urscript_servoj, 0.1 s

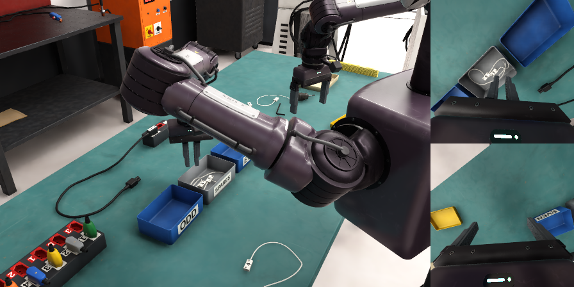R joints 135 32 -126 103 -73 34 154, 483 -172 168, 0 0 -100, 0 100 0, 110. L joints 123 40 -125 99 -74 22 122, 505 224 102, 0 0 -100, 39 92 0, 14. Torso joints 683. Base. Camera -266 650 685, 72 -47 -52, -55 -83 -1
servoj([2.3496, 0.5629, -2.1946, 1.7975, -1.2751, 0.5852, 2.6876]) # right
rq_move(0) # right
servoj([2.1497, 0.6952, -2.1739, 1.7311, -1.2873, 0.3899, 2.1304]) # left
rq_move(223) # left
set_torso([0.683])
set_base([0.000, 0.000, 0.0000])

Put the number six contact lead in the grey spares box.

servoj([2.3478, 0.5628, -2.1953, 1.7972, -1.2737, 0.5836, 2.6879]) # right
servoj([2.2449, 0.6659, -2.2005, 1.7164, -1.3170, 0.4790, 2.1173]) # left
set_base([0.000, 0.000, 0.0001])
